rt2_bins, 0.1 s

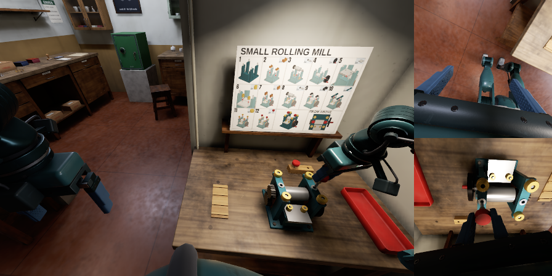R 355 -374 193, 23 1 -97, -6 100 0, 28. L 290 221 270, -1 0 -100, 0 -100 0, 110. Base. Camera 115 -10 551, 78 -9 -61, -12 -99 0

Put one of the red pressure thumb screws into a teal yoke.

0 128 128 127 128 128 128 253 128 128 128 128 128 128 0 128 128 128
